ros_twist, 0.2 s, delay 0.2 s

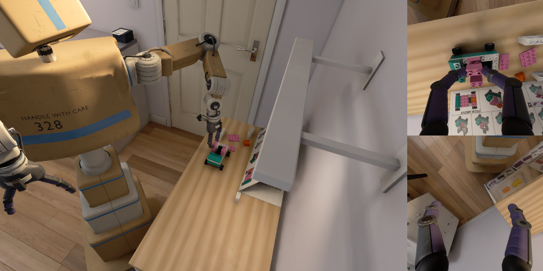R 283 -121 1081, 0 0 -100, 0 100 0, 126, tips 0 -74 146, 0 74 147. L 140 526 893, 8 8 -99, -56 83 2, 25, tips 0 20 145, 0 -22 146. Base. Camera 760 107 1660, -62 36 -70, 46 89 5

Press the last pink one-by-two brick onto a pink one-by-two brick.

right_twist: {linear: {x: 0.000, y: 0.000, z: 0.000}, angular: {x: 0.00, y: 0.00, z: 0.00}}
right_gripper: {position: 0.126}
right_thumb: {thumb_x: 0.000, thumb_y: 0.000, thumb_z: 0.000}
right_index: {index_x: 0.000, index_y: 0.000, index_z: 0.000}
left_twist: {linear: {x: -0.001, y: 0.000, z: -0.027}, angular: {x: 0.00, y: 0.00, z: 0.00}}
left_gripper: {position: 0.010}
left_thumb: {thumb_x: 0.000, thumb_y: 0.000, thumb_z: 0.000}
left_index: {index_x: 0.000, index_y: 0.000, index_z: 0.000}
cmd_vel: {linear: {x: 0.000, y: 0.000}, angular: {z: 0.00}}
